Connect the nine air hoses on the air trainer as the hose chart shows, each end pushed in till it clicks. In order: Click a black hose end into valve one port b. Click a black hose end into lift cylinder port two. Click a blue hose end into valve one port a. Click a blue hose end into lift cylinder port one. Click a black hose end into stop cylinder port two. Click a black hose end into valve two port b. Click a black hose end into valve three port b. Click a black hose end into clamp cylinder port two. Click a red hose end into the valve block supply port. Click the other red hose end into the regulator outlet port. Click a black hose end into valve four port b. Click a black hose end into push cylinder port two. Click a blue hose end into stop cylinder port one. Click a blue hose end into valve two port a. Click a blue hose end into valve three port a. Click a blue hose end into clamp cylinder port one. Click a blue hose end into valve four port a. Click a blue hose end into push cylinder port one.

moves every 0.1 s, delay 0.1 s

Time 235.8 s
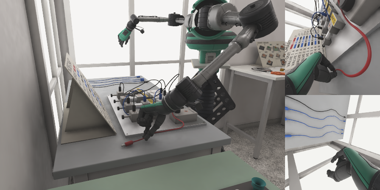C518 R462523652483566573435548441014t515526624i515568625m506544574r490540566l479539559e561476662 L504583400459587471557500418000t515463625i517451625m506455566r490457558l479459553e595488419

Lt500501499i499495500m500501505r500500502l501501504
Lt500509499i498484501m500501507r500502506l500500504
Lt500510500i498479502m500500506r500500504l500501503
Lt500509500i498483499m500500504r500500503l500500502
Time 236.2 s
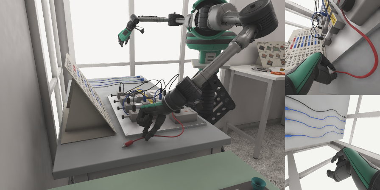C518 R462523652483566573435548441014t515526624i515568625m506544574r490540566l479539559e561476662 L504583400459587471557500418007t515469624i515439626m506457572r490459563l479460557e595488419

Lt500505500i500493499r500500502l500500502
Lt500502500i500500499l500500502
hold
Lr500501501l500501501
Lt500499500
L500496500
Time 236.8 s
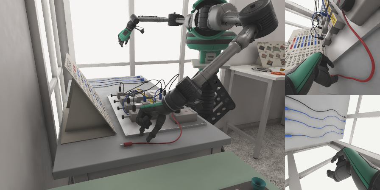C518 R462523652483566573435548441014t515526624i515568625m506544574r490540566l479539559e561476662 L504583400459587471557500418015t515474624i515432625m507457574r490460565l478461559e595488419

L500490500
L500481501
L500473501e509485502
L498464505e511481503
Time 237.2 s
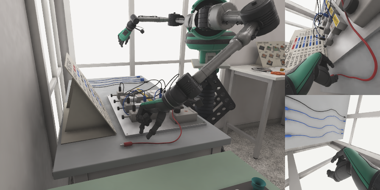C518 R462523652483566573435548441014t515526624i515568625m506544574r490540566l479539559e561476662 L504577400459586471557500418014t515474624i515432625m507457574r490460566l478461560e597484419

L497457510e514476505
L495454516e511474505
L493455519e510474506
L493459519
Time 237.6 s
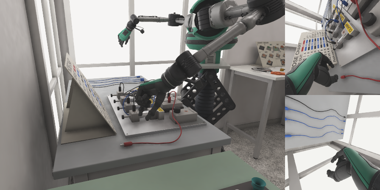C518 R462523652483566573435548441014t515526624i515568625m506544574r490540566l479539559e561476662 L503560405459586471557500418014t515473624i515432625m507457574r490460566l478461560e602474421

L494466516
L496475512
L497484508
L499491504
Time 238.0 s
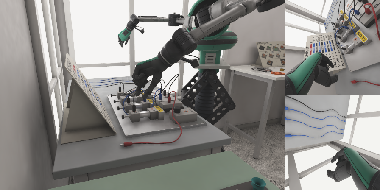C518 R462523652483566573435548441014t515526624i515568625m506544574r490540566l479539559e561476662 L501547411459587471557499418014t515473624i515432625m507457574r490460566l478461560e604467423

L499496502
hold
L500499500
hold
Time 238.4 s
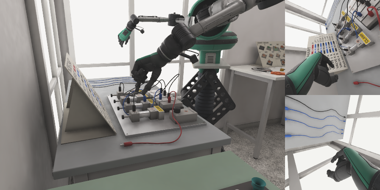C518 R462523652483566573435548441014t515526624i515568625m506544574r490540566l479539559e561476662 L501545412459587471557500418014t515473624i515432625m507457574r490460566l478461560e604466424

hold
L500500500
B499501504
B496502515
B492504531
B489506546
